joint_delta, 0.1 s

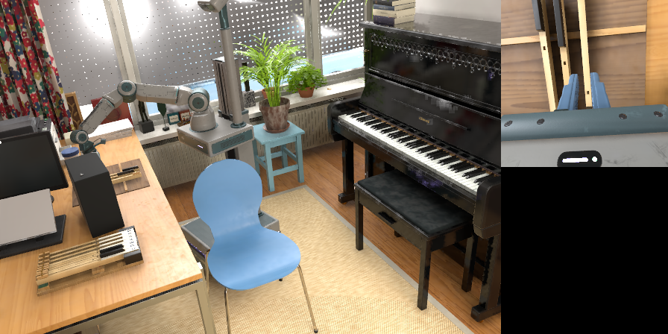R joints 34 70 47 67 -42 79 -152, 628 -113 100, -31 8 -95, 28 96 -1, 16. Torso joints 543. Base. Camera 1171 2060 1039, -50 -74 -44, -79 60 -12

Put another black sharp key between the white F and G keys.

R500507497499498492499500 B500500500
